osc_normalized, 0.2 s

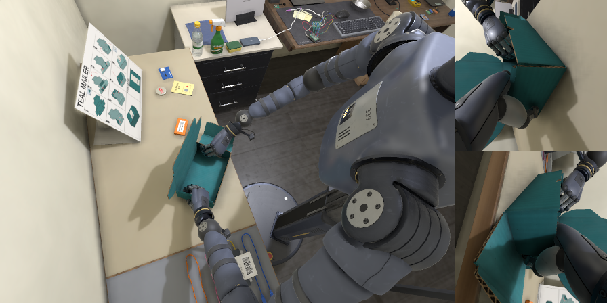R 464 -28 839, 67 19 -71, -20 98 7, 0, tips 16 41 123, 20 53 126, 4 53 125, -12 52 121, -28 53 109. L 434 193 849, 64 3 -77, -8 100 -3, 9, tips 15 -38 122, 21 -63 125, 4 -62 125, -13 -61 122, -28 -61 109. Base. Camera 313 380 1747, 6 -44 -90, -92 -38 12

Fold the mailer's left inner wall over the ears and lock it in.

[0.000, 0.000, 0.000, 0.000, 0.000, 0.000, 1.00, 0.000, 0.000, 0.000, 0.000, 0.000, 0.000, 0.000, 0.000, 0.000, 0.000, 0.000, 0.000, 0.000, 0.000, 0.000, -0.005, -0.003, 0.003, -0.008, -0.013, 0.007, 1.00, 0.000, 0.000, 0.000, 0.000, 0.000, 0.000, 0.000, 0.000, 0.000, 0.000, 0.000, 0.000, 0.000, 0.000, 0.000, 0.000, 0.000, 0.000]
